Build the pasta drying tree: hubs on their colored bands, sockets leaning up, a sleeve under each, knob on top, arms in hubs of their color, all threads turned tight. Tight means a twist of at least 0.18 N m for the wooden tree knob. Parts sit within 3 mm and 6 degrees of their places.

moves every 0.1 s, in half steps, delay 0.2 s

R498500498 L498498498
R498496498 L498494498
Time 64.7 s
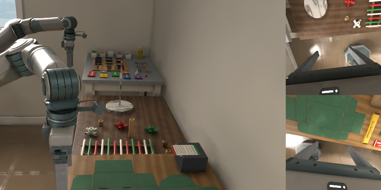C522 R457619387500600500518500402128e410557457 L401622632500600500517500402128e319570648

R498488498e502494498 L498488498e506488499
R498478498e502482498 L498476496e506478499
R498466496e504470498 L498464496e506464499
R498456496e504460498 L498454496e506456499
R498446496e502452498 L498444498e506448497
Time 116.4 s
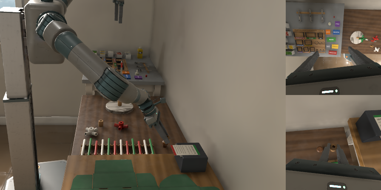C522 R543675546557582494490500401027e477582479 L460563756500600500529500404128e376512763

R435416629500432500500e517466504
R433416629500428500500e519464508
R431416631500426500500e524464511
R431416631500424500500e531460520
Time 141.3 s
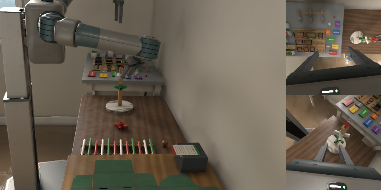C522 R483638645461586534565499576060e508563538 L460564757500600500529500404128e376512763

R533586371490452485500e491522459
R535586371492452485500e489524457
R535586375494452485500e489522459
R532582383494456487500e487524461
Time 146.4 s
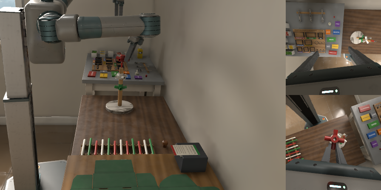C522 R482606656468594513538500593018e508538562 L460564757500600500529500404128e376512763

R490504552e488502554
R495502527
R497500508
hold
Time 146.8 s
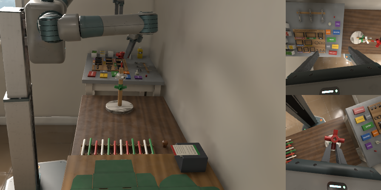C522 R481607667468594512538501593018e506538573 L460564757500600500529500404128e376512763

hold
hold
R498506498
R498512496
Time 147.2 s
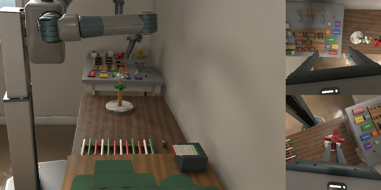C522 R481607667468594513538500592018e506538574 L460564757500600500529500404128e376512763

R500520496
R500522496
R500524496
R498526496
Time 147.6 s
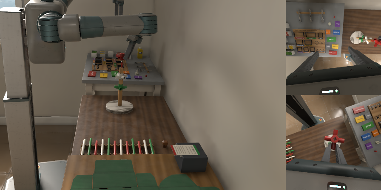C522 R481610667468594513538501592018e506540574 L460564757500600500529500404128e376512763

R498526496
R498530496
R498538496
R500544496e500528502
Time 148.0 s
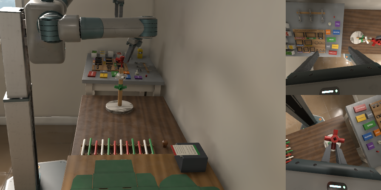C522 R481615667468594513538500592018e506544574 L460564757500600500529500404128e376512763

R500538496e499520506
R500526496500500500520
R498514496
hold
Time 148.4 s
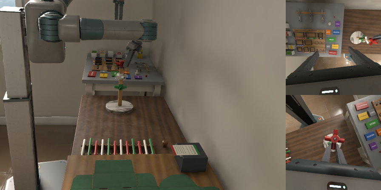C522 R481623667468594513538500592018e506548574 L460564757500600500529500404128e376512763

hold
hold
hold
R505480495
R513462490
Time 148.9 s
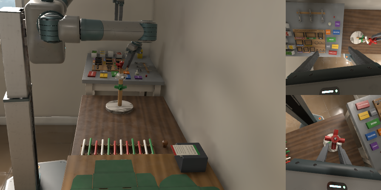C522 R481623667468594513538500592038e506548574 L460564757500600500529500404128e376512763

R525452477
R533458458
R539484439e510488448
R545514422500498498500
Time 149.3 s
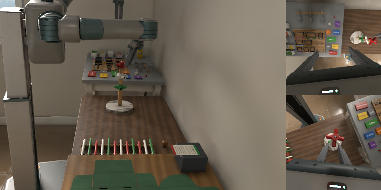C522 R485617664468594513538500592038e507545570 L460564757500600500529500404128e376512763

R552540401497496494500
R561554384497494490522
R567562371497492488500e506524401
R569564369494492487500e502522403
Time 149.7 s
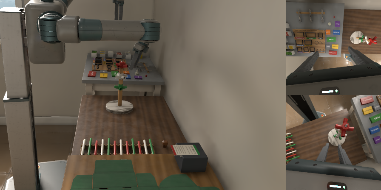C522 R495622647471595511536500593056e509546555 L460564757500600500529500404128e376512763

R570564367494492487500e497518406
R569562369494490487500e493518410
R571562369494490487500e489520409 Le508504499
R571562369496490486500e485524413
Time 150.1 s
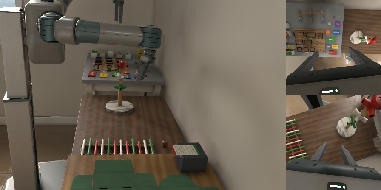C522 R508634623478597507531500595060e509550536 L460564757500600500529500404128e376512763

R571562369496492486500e481520412
R571564369496492486500
R571564369496492484500
R571562369496490484500
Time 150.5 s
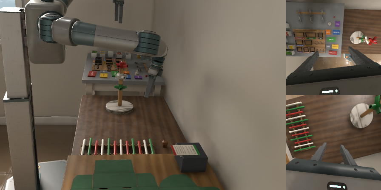C522 R521646600486599504526500597060e505554519 L460564757500600500529500404128e376513763

R571562369496490484500e474522433
R571562371496492486500e475518441
R564562379497494488500
R558562394497494490500
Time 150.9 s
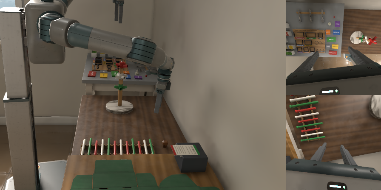C522 R534658576495600501520500598060e500558505 L460563757500600500529500404128e376512763

R545570420499496492500
R529580444499498494500
R514574468
R505556487
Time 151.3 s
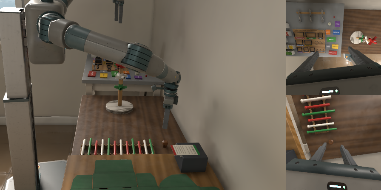C522 R543671560499600501517500599060e497564500 L460563756500600500529500404128e376513763

R500532496
R498512500
hold
hold
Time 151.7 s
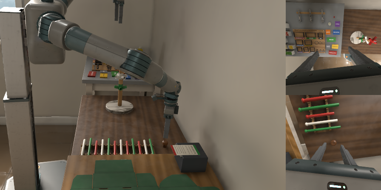C522 R544679558500600500517500599060e497569501 L460564757500600500529500404128e376513763

hold
hold
R498498500
hold
R498498500
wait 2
R498512500500498500488e503504512
R498526498e504512516
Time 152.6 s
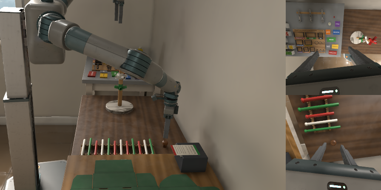C522 R544679558500600500517500599060e497569501 L460564757500600500529500404128e376513763

R498546498e507524525
R498556498
R500558498
R500550498
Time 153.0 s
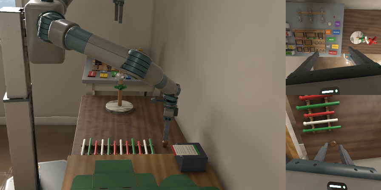C522 R544685558500600500516500599048e497572504 L460564757500600500529500404128e376512763

R498538498
R498524498
R498512500
R500504500500500498460
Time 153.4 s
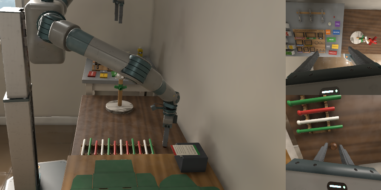C522 R544694558499600500516500599048e497577507 L460564757500600500529500404128e376512763

R498500500500500498460
R498498498500500500469
hold
hold
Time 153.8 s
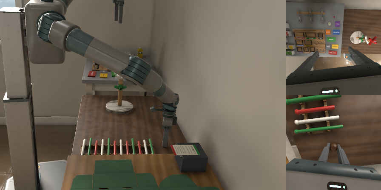C522 R544695558500600500516500599031e497577507 L460564757500600500529500404128e376512763

hold
R498496500
R498482500
R498462500
R495434505
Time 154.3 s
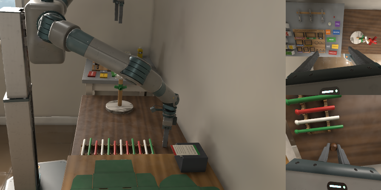C522 R544695558500600500516500599031e497577507 L460564757500600500529500404128e376512763

R488416516
R476412533500496500500e507450491
R462416555500490500500e513452507
R451418574500478500500
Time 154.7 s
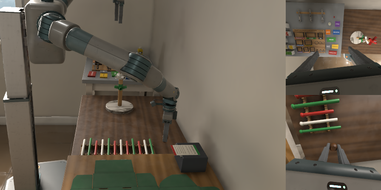C522 R543683560501600500516500599031e497569503 L460563757500600500529500404128e376512763

R441418592500466502500
R435416598500456502500
R434414603500450502500
R434414601500446502500e528454561
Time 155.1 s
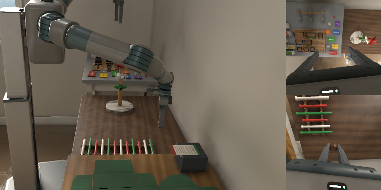C522 R534668575501600500501500600031e500561507 L460564757500600500529500404128e376512763

R434414603500446502500 Le506494497
R434414601500446500500
R432414601500448500500
R432416601500448500500
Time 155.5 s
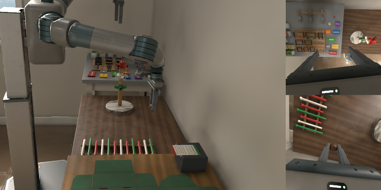C522 R522652594500600500467500594031e505552518 L460564757500600500529500404128e376512763

R434416601500446502500
R434414601500446502500
R434414601500446502500
R434414601500448500500e504452602
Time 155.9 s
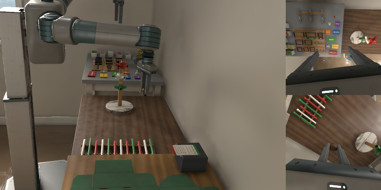C522 R510637613500600500437500578031e508544533 L460564757500600500529500404128e376512763

R434414601500448500500e499448605
R433414599500448500500e493452608
R434416601500448502500e488458604
R433422599502450502500e483462607
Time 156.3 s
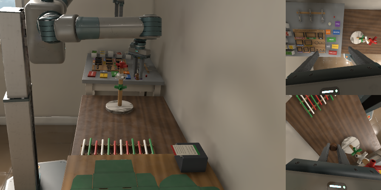C522 R498621632501600500415501552031e508535552 L460564757500600500529500404128e376512763

R435432598502454502500
R437450594502466500500
R440470590500478500500
R445488581500488500500e473496592
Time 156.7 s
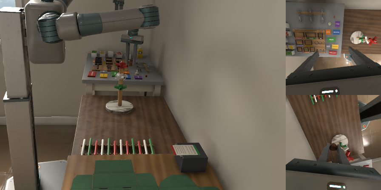C522 R487607651500600500403500524031e505528571 L460564757500600500529500404128e376512763

R450498572502494500500
R463504557
R473506540
R484504520
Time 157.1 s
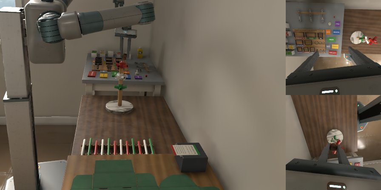C522 R477605666500600499401500516031e500528586 L460564757500600500529500404128e376512763

hold
hold
hold
hold
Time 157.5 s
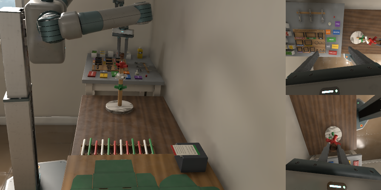C522 R475606670500600500401500516031e499529589 L460564757500600500529500404128e376512763

hold
R497498494
hold
hold
hold
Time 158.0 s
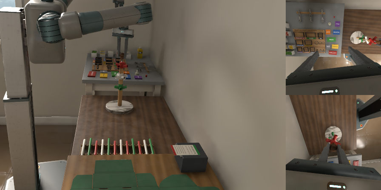C522 R474606670500600500401500516031e499529589 L460564757500600500529500404128e376512763

hold
R500500498
R500502498
R500504498
R500508496
R498510496
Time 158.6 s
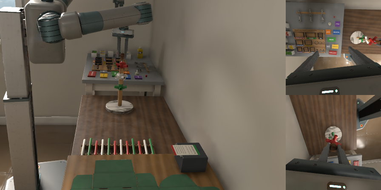C522 R475607670500600500401500516031e499529589 L460564757500600500529500404128e376512763

R498512496
R498512498
R498512498498500500500
R498510498
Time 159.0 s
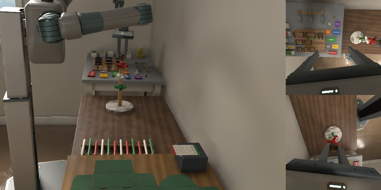C522 R475609670500600500401500516031e500531589 L460564757500600500529500404128e376512763

R500510496
R498498496
hold
hold
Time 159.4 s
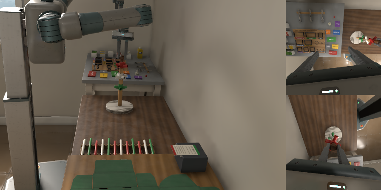C522 R475610670500600499401500516031e500532590 L460563757500600500529500404128e376512763

hold
hold
hold
R500498496500548500500
R500498496500594500500e497490504
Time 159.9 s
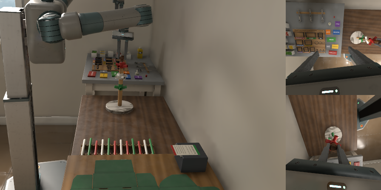C522 R475610670500600499401500516031e500531590 L460564757500600500529500404128e376512763

R500498496500626500500
R500498496500632498500e494480503
R500498496500634500500
R500498496500634500500e493476505
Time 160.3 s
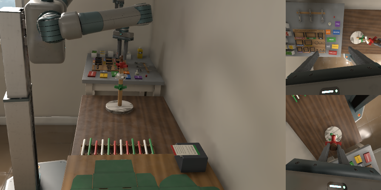C522 R475610670499600500426500567031e499529590 L460564757500600500529500404128e376512763

R499498494500634500500
R499500494500634500500
R499500494500634500500e491474505
R499500494500636500500
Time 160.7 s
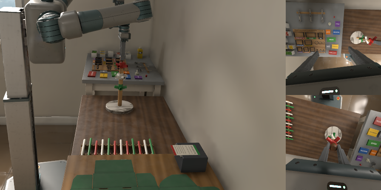C522 R475610670499600500502500600031e498525590 L460564757500600500529500404128e376512763

R499500494500636500500
R499500494500634500500e487472510
R499500494500634500500
R499500494500634500500e481464512
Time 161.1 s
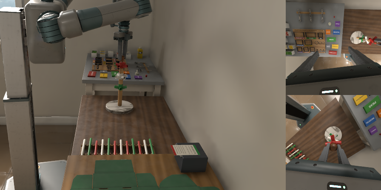C522 R475610670499600501577500564031e496519590 L460564757500600500529500404128e376512763

R497500494500634500500
R497500494500634500500e478464517
R497500494500626500500
R497500494500598500500
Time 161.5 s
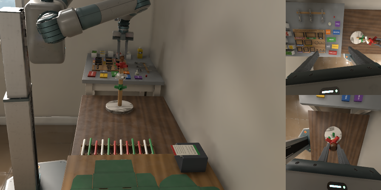C522 R475610670500600501599500484031e493512592 L460564757500600500529500404128e376512763

R497500494500570500500
R497500494500552500500e487486512
R497500494500546500500
R497500494500546500500
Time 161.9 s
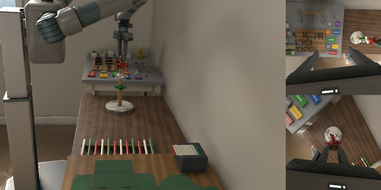C522 R475611670501600501573500432031e490508593 L460564757500600500529500404128e376512763

R497500494500556500500
R497500494500586500500e478476517
R497500494500616500500
R497500494500634500500e461460527
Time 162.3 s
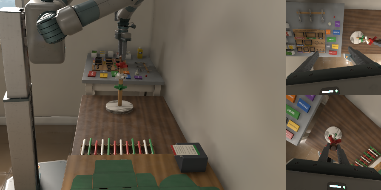C522 R475611670501600501546500411031e487504595 L460564757500600500529500404128e376512763

R498500496500640500500
R498502496500640500500e453458532
R498502496500626500500
R498500496500582500500
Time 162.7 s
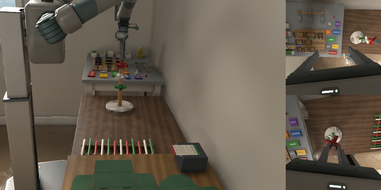C522 R475611670501600500465500406031e480496599 L460564757500600500529500404128e376512763

hold
hold
hold
hold
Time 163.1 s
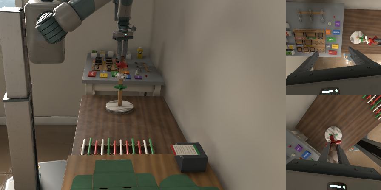C522 R475611670501600499426500433031e476492601 L460564757500600500529500404128e376511763

R498502496500450500514e536538484
R498502496500400500500
R500500496500368500500
R502496496500360500500e547554476
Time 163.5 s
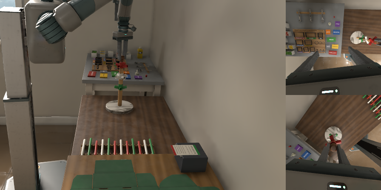C522 R474611670501600499439500421045e481497599 L459564757500600500529500404128e376512763

R500498498500360500500
R498498498500360500500e535550486
R496500498500360500500
R498498498500360500500e527546489
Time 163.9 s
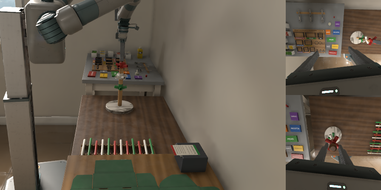C522 R475611670501600500522500402045e489506594 L460564757500600500529500404128e376512763

R498498496500362500500
R500498496500364500500e519540494
R500498496500366500500
R498498496500366498500
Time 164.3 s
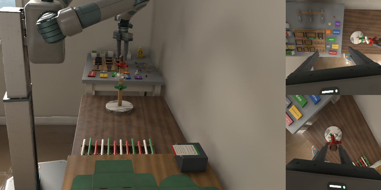C522 R474611670500600501590500455045e494514592 L460564757500600500529500404128e376512763

R498500498500366498500e514540498
R498498498500366500500
R498498496500366500500e510532499
R500498496500366500500
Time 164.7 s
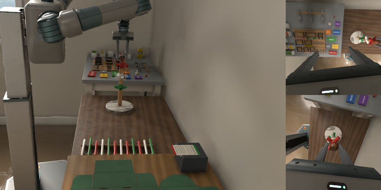C522 R474611670500600500592500538045e497521590 L460564757500600500529500404128e376512763

R498498496500366498500e506526501
R500500496500366498500
R498498498500366500500e504524503
R500498496500366500500
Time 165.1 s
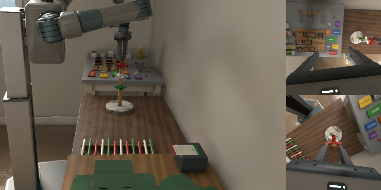C522 R474611670500600500532500595045e498526590 L460564757500600500529500404128e376512763

R498498498500366500500
R498500496500366500500e504524502
R498498498500366500500
R500498496500366500500
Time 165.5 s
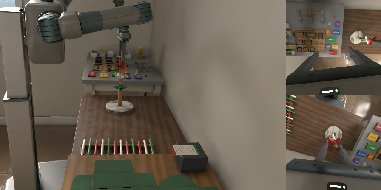C522 R474611670500600500449500586045e499530589 L460564757500600500529500404128e376512763

R500498496502380500500e504520500
R500498496502422500500
R498498498502480500460
R498498498500548500460
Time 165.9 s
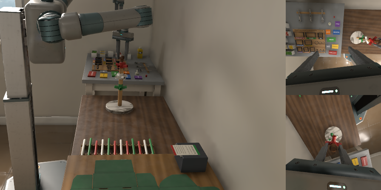C522 R475611670500600500403500524045e500533589 L460564757500600500529500404128e376512763

R498498498500598500469e495488507
R500498496500626500500
R500498496500634500500e495480505
R500498496500634500500
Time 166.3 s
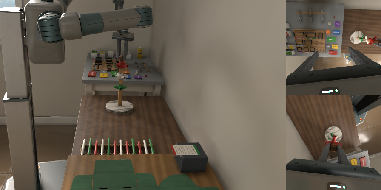C522 R474611670500600500416500554031e500531589 L460564757500600500529500404128e376512763

R500498496500634500500e493480507
R502498496500634500500
R502500496500634500500e491476507
R501500494500634500500
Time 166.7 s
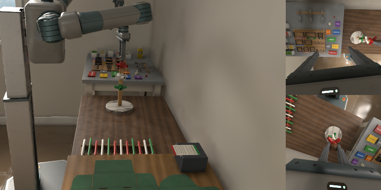C522 R474611670500600500485500599031e499527590 L460564757500600500529500404128e376512763

R501500494500634500500
R501500494500636500500e491474505
R499500494500636500500
R499500492500634500500
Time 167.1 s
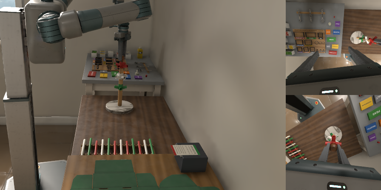C522 R474611670500600500564500577031e497523590 L460564757500600500529500404128e376512763

R499500492500634500500e487470508
R499500492500634500500e483466512
R499500492498634500500e482466514
R497500492498636500500e481468512
